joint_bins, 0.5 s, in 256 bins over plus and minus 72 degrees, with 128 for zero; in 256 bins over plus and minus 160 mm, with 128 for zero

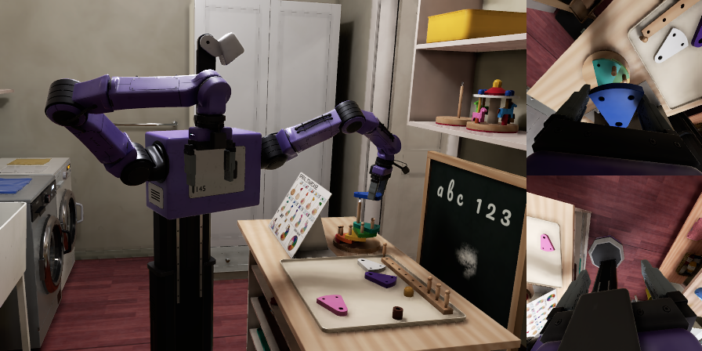R joints 151 48 61 114 -10 -114 95, 386 -175 1259, 0 0 -100, 0 -100 0, 94. L joints 132 41 -81 78 59 -78 119, 123 750 1045, -16 -6 -98, 31 -95 1, 82. Torso joints 830. Base. Camera 1365 -740 1505, -79 58 -21, 59 81 3

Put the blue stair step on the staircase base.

128 128 128 128 128 128 128 255 132 151 122 96 133 109 165 196 128 128 128 128
